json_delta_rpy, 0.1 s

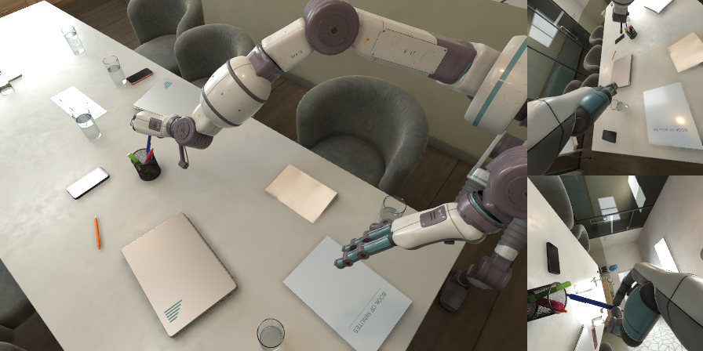R 665 -1012 236, -35 -73 -59, 61 -66 45, 0, tips 25 44 133, 28 67 136, 9 55 81. L 669 -145 370, 18 28 -94, -49 86 17, 35, tips 72 -128 91, 37 -177 120, 7 -189 126. Camera 1015 -172 978, -44 -43 -78, -65 75 -5

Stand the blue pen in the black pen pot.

{"right": {"position": {"x": 5.5, "y": -11.2, "z": 4.2}, "rotation": {"roll": -1.4, "pitch": 4.7, "yaw": 4.7}}, "left": {"position": {"x": 0.0, "y": 0.1, "z": 0.0}}}
